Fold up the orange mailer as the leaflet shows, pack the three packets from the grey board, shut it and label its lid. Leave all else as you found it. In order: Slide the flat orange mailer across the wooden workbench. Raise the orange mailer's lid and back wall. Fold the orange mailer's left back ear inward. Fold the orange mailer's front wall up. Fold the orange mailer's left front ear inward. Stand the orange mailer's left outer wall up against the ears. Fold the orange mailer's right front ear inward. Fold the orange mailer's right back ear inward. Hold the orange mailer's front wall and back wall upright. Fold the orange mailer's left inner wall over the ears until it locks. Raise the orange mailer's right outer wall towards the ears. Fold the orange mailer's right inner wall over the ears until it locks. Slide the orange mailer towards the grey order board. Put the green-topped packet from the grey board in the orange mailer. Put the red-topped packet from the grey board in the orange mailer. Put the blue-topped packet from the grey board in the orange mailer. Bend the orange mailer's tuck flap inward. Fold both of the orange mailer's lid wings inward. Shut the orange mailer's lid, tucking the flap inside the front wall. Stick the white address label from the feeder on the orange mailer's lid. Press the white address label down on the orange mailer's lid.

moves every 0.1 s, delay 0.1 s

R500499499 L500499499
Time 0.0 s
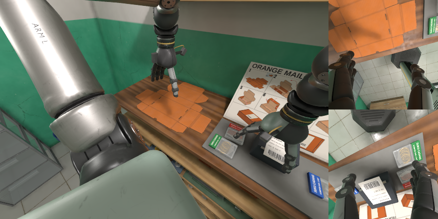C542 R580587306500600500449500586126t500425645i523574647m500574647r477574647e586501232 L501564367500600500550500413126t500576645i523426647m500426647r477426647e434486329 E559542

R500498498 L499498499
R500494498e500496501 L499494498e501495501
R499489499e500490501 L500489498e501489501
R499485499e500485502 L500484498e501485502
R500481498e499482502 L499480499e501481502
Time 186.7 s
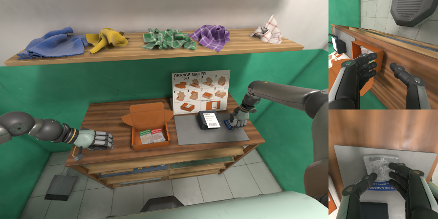C548 R620667375500600500522500402025t500477645i523520646m500520646r477519647e616558311 L429638321555582512420557482030t500525645i523477646m500477647r477477646e355550250 E493548

Rt500505500i500495500m500495500r500494500
hold
Rt500505500i500495500m500495500r500494499
Rt500505500i500495500m500495500r500493499
Rt500501500i500495500m500495500
Ri500494500m500494500r500494500
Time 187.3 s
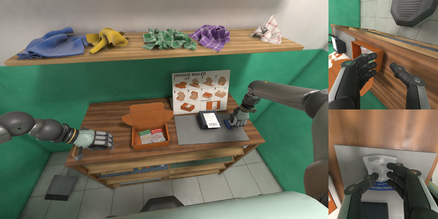C548 R620667375500600500522500402017t500481645i523516647m500515647r477514647e616558311 L429638321556582512420557482030t500525645i523477646m500477647r477477646e355551250 E493548

Ri500494500m500494500r500494500
Ri500493500m500494500r500494500
R500503499i500493499m500493499r500493499
Ri500492499m500493499r500493499
Rt500501499i500492499m500493499r500493499
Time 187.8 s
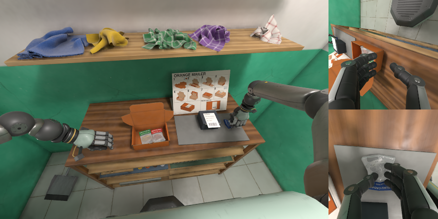C548 R620667375500600500522500402012t500479645i523510648m500509647r477507647e616558311 L429638321556582512420557482030t500525645i523477646m500477647r477477646e355550250 E493548

Ri500493499m500494499r500494499
Ri500493499m500494499r500495499
Rt500503499i500498499m500498499r500498499
Rt500507498i500497498m500498498r500498498
Rt500510497i500496498m500497498r500496498
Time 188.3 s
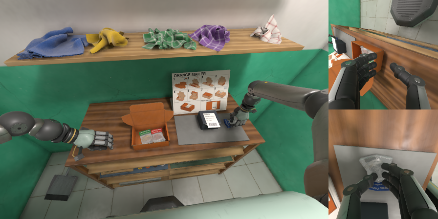C548 R620667375500600500522500402008t500478645i523505647m500504647r477503647e616558311 L429638321555582512420557482030t500525645i523477646m500477647r477477646e355550250 E493548

Rt500510497m500496498
R500502498500500500500
R500503498
hold
hold
hold
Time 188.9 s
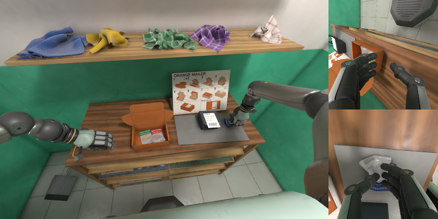C548 R620668375500600500522500402003t500483644i523503646m500503646r477501646e616558310 L429638321555582512420557482030t500525645i523477646m500477647r477477646e355550250 E493548

hold
Rt500506498
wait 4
R501493498
R501482498501500500500
R501470499504500501500m500496499
R500462498508500501500t500505498i500498499r500498499
R500455497511500501500r500498499
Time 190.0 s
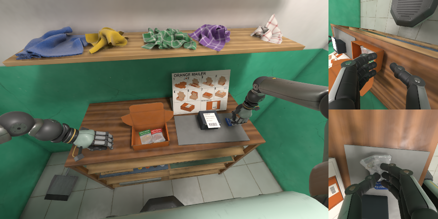C548 R620658375499600505522505403002t500485643i523502646m500504646r477500645e620554306 L429638320555582512420557481030t500525645i523477646m500477647r477477646e354550249 E493548

R498452497512501502500i500498499
R492459496510503502500
R483469495507506502500t500505499
R468483492503511501500
R455494489499516501500
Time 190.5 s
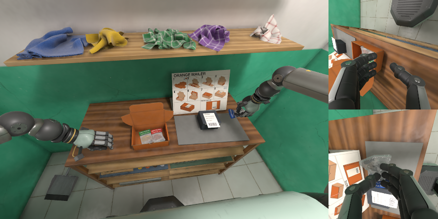C548 R614638374498597523514523404001t500485643i523501645m500504647r477499645e632547289 L429638321555582512420557482030t500525645i523477646m500477647r477477646e354550250 E493548

R448498487498519502500t500505498i500498499m500495498r500498500e490497516
R447499486498519502500t500505498e488495518
R447500486498519502500i500498499e484496523
R448500486497520503500m500494498e481497526
R448500487497520503500i500498500
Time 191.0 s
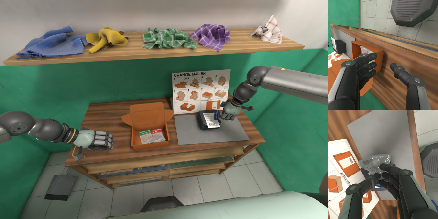C548 R586637367502598519480519404001t500486644i523501645m500504647r477498645e628545296 L429638321555582512420557482030t500525645i523477646m500477647r477477646e355551249 E493548

R447501487498520502500
R448500487498519502500e473498528
R448499486497519503500t500505498e467490529
R447499486497520503500i500498499e464491529
R448499487498520502500e460489528
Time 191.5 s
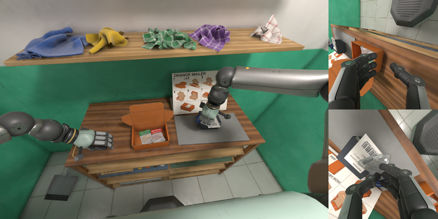C548 R557638360504599513445513417000t500486643i523500645m500504647r477498645e614542311 L429638320555582512420557481030t500525645i523477646m500477647r477477646e355550249 E493548

R449500486498520502500e458491526
R448500487498520502500e455492524
R448500486497520503500e454494521
R448499486497520503500e453493518
R448500488499519503500e455492514
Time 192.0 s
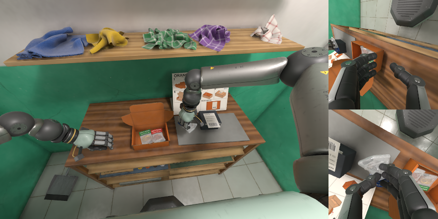C548 R528638353504600507418507443000t500486643i523500645m500504647r477498645e591538325 L430638320555582512420557482030t500525645i523477646m500477647r477477646e355551249 E493548

R448502490500517503500e456499512
R451503492501513504500e461506509
R451505496504510504500e462511508
R451507499506508504500e461512506
R452507500507506505500e461510503
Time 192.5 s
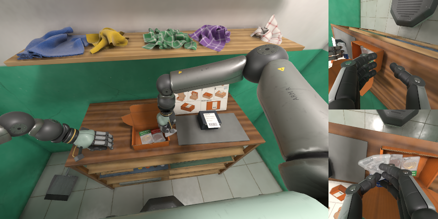C548 R500641349500600509406503466000t500486643i523499645m500504647r477498645e568539331 L430638320556582512420557482030t500525645i523477646m500477647r477477646e355551249 E493548

R455509500507505505500
R460512500507504504500
R474521501505503503500
R486531501e484528500
R496534502
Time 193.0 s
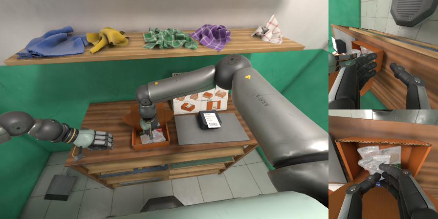C548 R479649351495598519403500475000t500486643i523499645m500504647r477497645e550545332 L430637320556582512420557482030t500525645i523477646m500477647r477477646e355550249 E493548

R501533501
R502526500
R501519498
R500510498
R501502499
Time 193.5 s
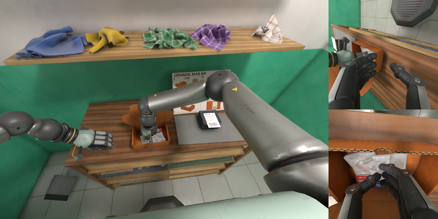C548 R478664351495598520403500474000t500486643i523499645m500504647r477497645e546557332 L430637320556582512420557482030t500525645i523477646m500477647r477477646e355550249 E493548

hold
hold
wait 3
R502499500
hold
hold
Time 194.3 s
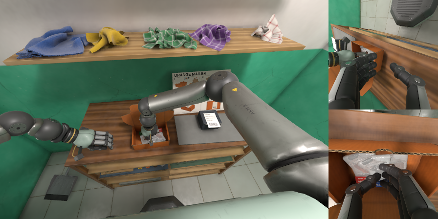C548 R478664351494598520403500474000t500486643i523499645m500504647r477497645e547557332 L430637320556582512420557482030t500525645i523477646m500477647r477477646e355550249 E493548

hold
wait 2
R501498499t500504499i500501500m500496498r500501500
Rt500497500i500511501m500506499r500511501
R501498499t500489502i500518502m500517500r500521502
R501498499t500485501i500523501m500521499r500525501
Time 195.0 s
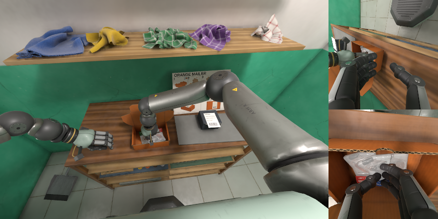C548 R479663351494598520403500474003t500485643i523504645m500506646r477502645e547557332 L430637320556582512420557482030t500525645i523477646m500477647r477477646e355550249 E493548

R501498499t500487501i500520501m500519500r500522501
R501498499
Rr500507500
R501498499
hold
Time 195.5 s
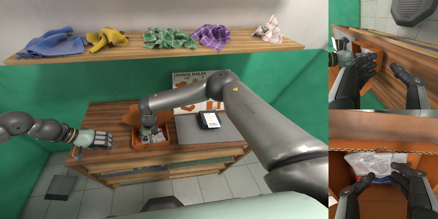C548 R478663351494598520403500474038t500471645i523526647m500527647r477527647e547557332 L430637320556582512420557482030t500525645i523477646m500477647r477477646e355550249 E493548

R501498499
hold
hold
hold
hold
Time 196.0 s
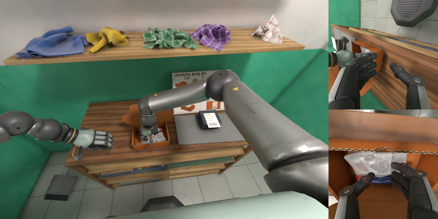C548 R478662351494598520403500474038t500471645i523527647m500527647r477527647e547557332 L430637320556582512420557482030t500525645i523477646m500477647r477477646e355550249 E493548

hold
hold
hold
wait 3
R501481499i500499500m500499500r500499500 L502493507491494494500
R502463500t500504500i500496500m500496500r500496500 L503487516482488487500
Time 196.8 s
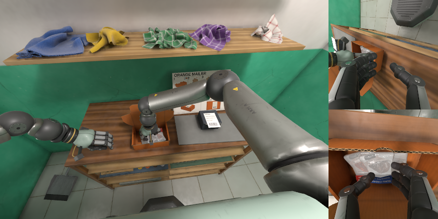C548 R479662351495598520403500474038t500471645i523527647m500527647r477527647e547557332 L430637321556582511421557479030t500525645i523477646m500477647r477477646e355550249 E493548

R506458500500499500500i500498500m500498500r500498500 L504484520477485484500
R512460500500497501500t500514496i500493498m500493498r500493498e517471501 L504483521475484483500
R525466500500492503500t500501500i500499500m500498500r500498500e537476501 L505482522475483482500
R539474500499487505500t500504499i500496499m500497499r500497499e556483498 L505482521475483482500
R548479500499485506500t500496502i500501501m500501501r500501501 L505483520475483483500
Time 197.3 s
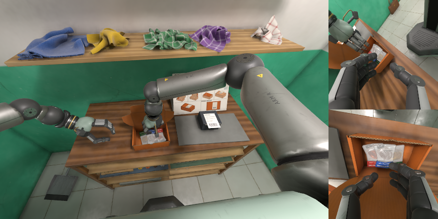C548 R487643351490598519406497466026t500478643i523522646m500522646r477522646e558545333 L433629332578562499454557432030t500525645i523477646m500477647r477477646e359552260 E493548

R551481500499484506500 L505483520475483483500
R550480501499483507500 L505482520476483482500
R549481502499482507500i500501500 L504484520475483482500
R539484506501481508500e553497474 L505484519476484483500
R528488511503479509500e541500477 L507485521478484484500
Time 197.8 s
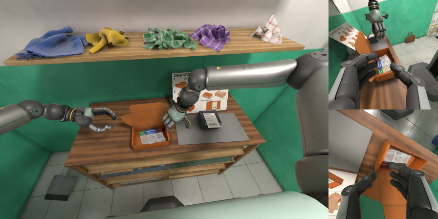C548 R512631352472595512423485438030t500476645i523523647m500523647r477523647e595539323 L435619344594534504495525403030t500525645i523477646m500477647r477477646e360559264 E493548

R516494516505477510500e526505484 L514489525483488488500
R508497519507476511500 L522493529489492492500
R505498521508476512500 L525496529495496497500
R504498521508476512500 L523498524
R504498520508476512500 L514498513
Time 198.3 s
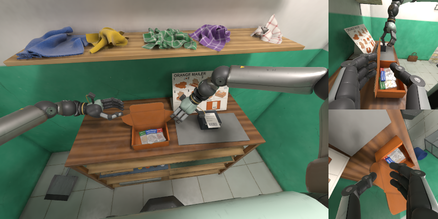C548 R518628362449586505461483410030t500475645i523523647m500523647r477523647e611542314 L445615359597521513513502401030t500525645i523477646m500477647r477477646e364568270 E493548

R503497519508476512500 L505499503
R502497517508478511500
R502497515507481509500
R502499509504489505500
R501500503
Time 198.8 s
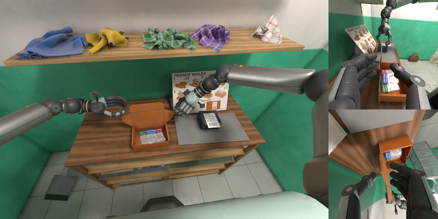C548 R519627372434575493502492400030t500475645i523523647m500523647r477523647e609545316 L447615362597521514514502401030t500525645i523477646m500477647r477477646e366569273 E493548

R500499499
R500498498501500500500
hold
R500499499500500500500
hold
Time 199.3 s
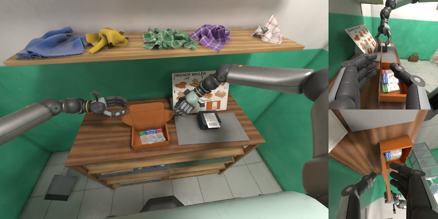C548 R519627372434574493503493400030t500475645i523523647m500523647r477523647e608545316 L447615362597521514514502401030t500525645i523477646m500477647r477477646e366569273 E493548

hold
R500500499
R500500498 L500498499
R500500498
hold
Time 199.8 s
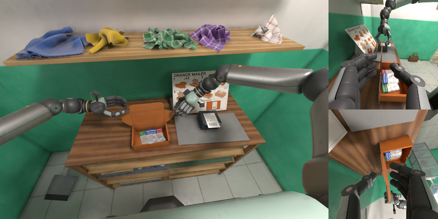C548 R519627372434574492503493400030t500475645i523523647m500523647r477523647e608545316 L447615362597521514514502401030t500525645i523477646m500477647r477477646e366569273 E493548

hold
R495505498t500502500i500498500m500498500r500498500 L509501501t500498500i500501500m500502500r500501500
R490511497499500500500t500505500i500495500m500495500r500495500 L518503502t500495500i500505500m500505500r500505500e506503510
R488514497 L521504502499500499500t500495500e507504511
R489513498t500505500i500495500m500495500r500495500 L520503503t500495500i500505500m500505500r500505500
R489513496t500505500i500495500m500495500r500495500 L520503502t500495500i500505500m500505500r500505500
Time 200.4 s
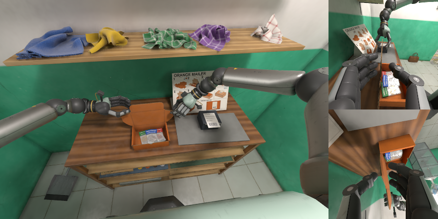C548 R515631372434574492503492400024t500479645i523520647m500520647r477520647e605547318 L453616363597521513513501401023t500522645i523480647m500481647r477480646e367570276 E493548

R489512496500500500500t500505500i500495500m500495500r500495500 L519502501t500495500i500505500m500505500r500505500
R493507497t500505500i500495500m500495500r500495500 L511501500t500495500i500505500m500505500r500505500
Rt500505500i500495500m500495500r500495500 L504500499t500495500i500505500m500505500r500505500
Rt500505500i500495500m500495500r500495500 Lt500495500i500505500m500505500r500505500
Rt500505500i500495500m500495500r500495500 Lt500495500i500505500m500505500r500505500
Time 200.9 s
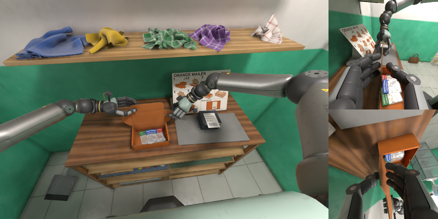C548 R510636371434574491503491400011t500485645i523513647m500513647r477513647e602550320 L460617364597520513514501401010t500515645i523487647m500487647r477487647e370572278 E493548

Rt500505500i500495500m500495500r500495500 L500499498503500501500t500495500i500505500m500505500r500505500
Rt500505500i500495500m500495500r500495500 L501499496508500502500t500495500i500505500m500505500r500505500
Rt500501500i500499500m500499500r500499500 L501499494515500502500t500495500i500505500m500505500r500505500
Rt500506497i500498499m500498499r500495498 L501500492521500503500t500497499i500501499m500502499r500501499
Rt500512494i500496497m500495497r500492496 L502501490527500504500t500492496i500504498m500505497r500503498
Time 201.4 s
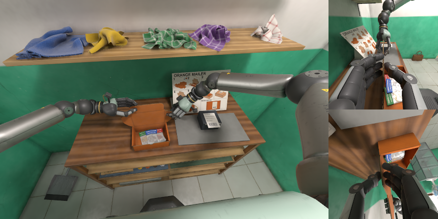C548 R511636371434574491503491400001t500489646i523507647m500507647r477510648e602550320 L460617363597521516513514402000t500510645i523493647m500492648r477493647e368572276 E493548

Rt500516491i500494496m500493496r500490495 L503503489532500504500t500486492i500507496m500508495r500505497
Rt500514492i500495497r500490495 L502505489534500504500t500486492i500508496m500510495r500506497
Rt500515493i500495498m500492497r500489495 L501507489535500505500t500486493i500509496m500512495r500505498e496502491
Rt500514494r500488495e497497502 L501509490536499505500t500488494i500503499m500516494e498503493
L501510492536499505500t500490495i500502500m500518493
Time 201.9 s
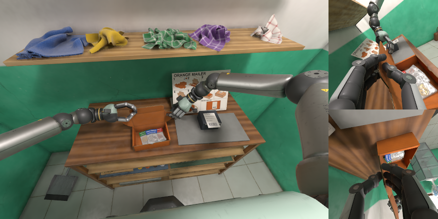C548 R510636371434574491504492400000t500491644i523504645m500507646r477510647e602551320 L461619358595515527510568427000t500505643i523499643m500488648r477498644e365573269 E493548

L500513493536500505500t500492496m500517493
L500515494536500506500m500516494
L499516497536499506500t500493497m500519493
L499517499535499505500m500524491r500502500
L499517500534500505500m500525489r500502499e510514510
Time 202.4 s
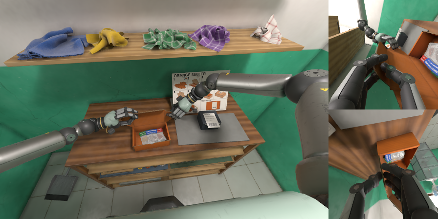C548 R510637371434574491504492400000t500491645i523505645m500507646r477509647e602550321 L462623355594502534502599488001t500503642i523501643m500484649r477500644e365578268 E493548

L499516501534499506500t500495497r500503498e512514512
L499513503531499505500r500505497e512514511
L499512502527500504500m500523490
Rt500514493i500494498r500491497 L499510503522500504500
L499507503516499503500t500494497
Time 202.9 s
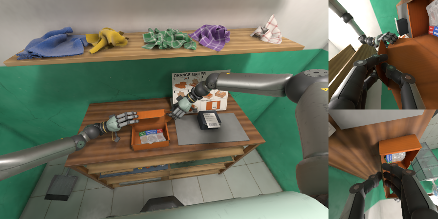C548 R511636371434574491503491400000t500491645i523505645m500506646r477507646e602550321 L461629356594489531494588547000t500504643i523501643m500486648r477499644e371585272 E493548

L500504501509500502500
L500501500501500501500
L500498498490500499500
L500495496479500497500
L501492496470500496500
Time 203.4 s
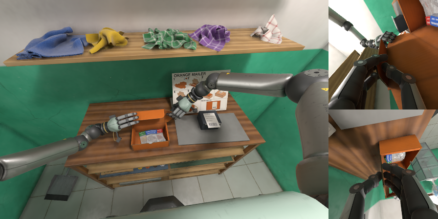C548 R511636371434574491503491400000t500491645i523506646m500507646r477507647e602550320 L461630356595488530493583555000t500504643i523501643m500487648r477499644e372587273 E493548

L501490496465500496500
L501489497463500495500e490484494
L500489498462500495500t500494498r500506497
L500490500464501495500
L500490501466501496500
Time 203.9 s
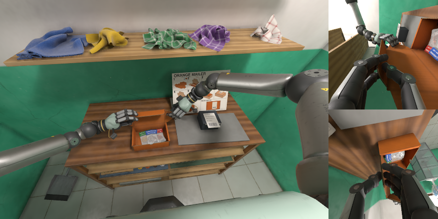C548 R511637371434574491504491400000t500491645i523505645m500507646r477508647e602550320 L461625355594500534501600497000t500505643i523502643m500488648r477498644e366579268 E493548

L500493501472501497500
Ri500494497m500493497r500490495 L500494501479500497500
L500497500488500498500t500493497i500497501r500508496
hold
hold
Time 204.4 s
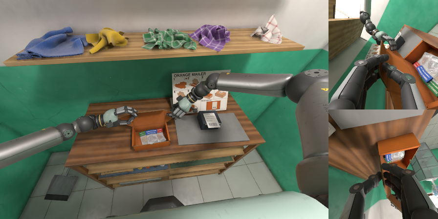C548 R511637371434574491504492400000t500491645i523504645m500507646r477508647e602550320 L461622356594509532507589455000t500505644i523503643m500489648r477498644e364575267 E493548

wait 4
R501499500
hold
hold
hold
Lt500494498i500497502m500518492
Lt500497499i500498501m500508497r500504498
Lt500501500i500499500m500499500r500499500
hold
Lt500501500r500499500
Lt500502500i500498500m500500499
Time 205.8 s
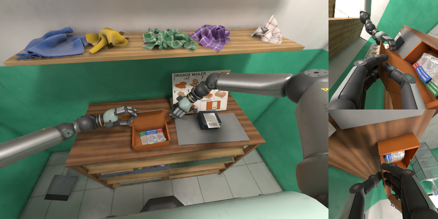C548 R511637371434574491504492400000t500491645i523504645m500507646r477509647e602550320 L461622356594509532507589454002t500506644i523502643m500486649r477496645e364575267 E493548

Lt500503500i500497500m500499499r500499499
Ri500495498r500489495 Lt500506500i500490501m500496499r500494500
Lt500510501i500481503m500494498r500488501
Lt500513501i500477503m500491498r500482501
Lt500511501i500480503m500492498r500488501
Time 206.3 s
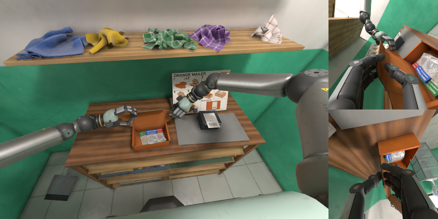C548 R511637371434574491503492400000t500491645i523505645m500507646r477508647e602550320 L461622356594509532507589454014t500513644i523491644m500482647r477488645e364575267 E493548

Li500491502m500497500r500494501
Lt500504500i500498501m500501500
hold
hold
L491498495
L478497491
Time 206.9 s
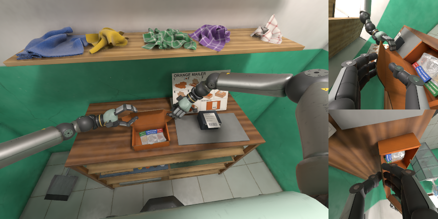C548 R511637371434574491503491400000t500491645i523505645m500507646r477508647e602550320 L461622356594509532507589454026t500522645i523478646m500478646r477479647e364575267 E493548

L473498490502501501500
L474498491504503503500
L481499496510507506500
R501499499 L488501501517511510500e503488516
L492502504521513512500e506486524
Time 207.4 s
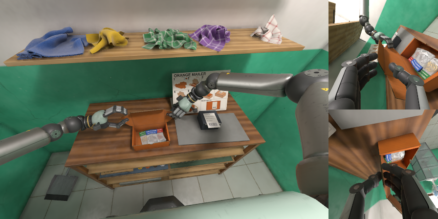C548 R511636371434575491503492400000t500491645i523505645m500507646r477508647e602550321 L449621353595512528500592461026t500522645i523479646m500478646r477479647e361571262 E493548

L492501505524515513500
L492501504525515514500
L492501504525515515500
L492501503524515514500
L492501503524515514500
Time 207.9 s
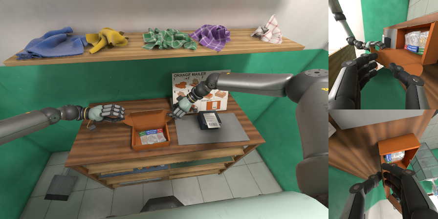C548 R511636371434574491503491400000t500491645i523505645m500507646r477508647e602550320 L444623355596528509472595509026t500522645i523479646m500478646r477479647e364561273 E493548

L492502504525515515500
L492501503524515514500
L492501503524515514500
L492501504525515514500e507480511
L493501503525515514500e507486507
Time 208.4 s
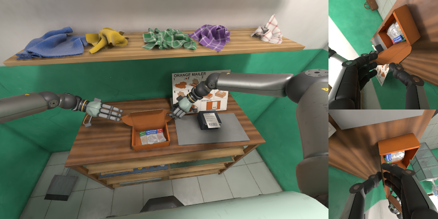C548 R511636371434574491503491400000t500491645i523505645m500507646r477508647e602550320 L438625357587550500460570559026t500522645i523479646m500478646r477479647e368547282 E493548

L493502502525515515500e503491503
L493501502525515515500e502491501
L493502502524515514500e501492500
L498504502519512511500
Ri500493497m500494497r500489495 L504507502513508507500
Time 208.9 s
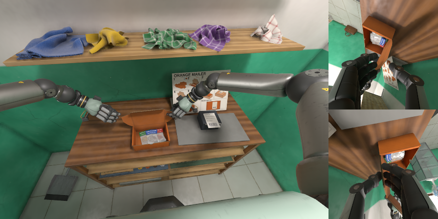C548 R511636371434574491503491400000t500491645i523505645m500507646r477508647e602550320 L433626359571570505470523593026t500522645i523479646m500478646r477479647e369541282 E493548

L512512503508504504500e504510507
L518518502
L520520502
L518518502500500500500
L512511500
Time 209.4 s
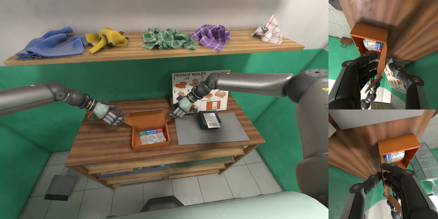C548 R511636371434574491503491400000t500491645i523505645m500507646r477508647e602550320 L440634361566574509476509597026t500522645i523479646m500478646r477479647e371544285 E493548

hold
L501499499
hold
hold
hold
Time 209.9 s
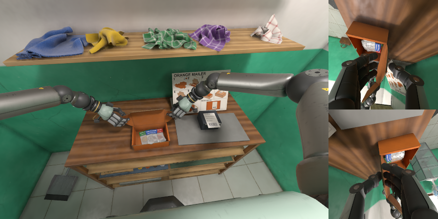C548 R511636371434574491503491400000t500491645i523505645m500507646r477508647e602550320 L443637361566574509476509597026t500522645i523479646m500478646r477479647e372546287 E493548

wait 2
Lt500499500
Lt500496500i500504500m500503500r500504500
Lt500495500m500504500r500505500
Lt500495500i500504500r500505500
Lt500495500i500504500m500504500r500505500
Lt500495500i500504500m500504500r500505500
Lt500495500i500504500m500504500r500505500
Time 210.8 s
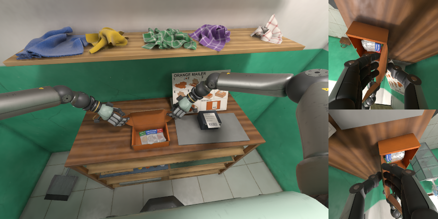C548 R511636371434574491503491400000t500491645i523505645m500507646r477508647e602550320 L443637361566574509476509597016t500517645i523483646m500483646r477485647e372546287 E493548

Lt500495500i500504500m500504500r500505500
Lt500495500i500504500m500504500r500505500
Lt500495500i500504500m500504500r500505500
Lt500499500i500504500m500504500r500505500
Li500504500m500504500r500500499
